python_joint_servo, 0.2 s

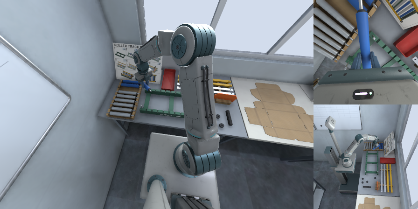R joints -21 37 21 94 -14 53 0, 494 316 154, -3 0 -100, 72 -69 -2, 27. Torso joints 554. Base. Camera -9 160 731, 52 7 -85, 14 -99 0
arm.servo_j([-0.366, 0.645, 0.363, 1.649, -0.248, 0.925, 0.007])
arm.gripper.move(0.027)
torso.move(0.554)
base.move(0.000, 0.000, 0.000)

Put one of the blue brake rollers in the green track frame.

arm.servo_j([-0.331, 0.516, 0.297, 1.862, -0.183, 0.812, 0.200])
arm.gripper.move(0.000)
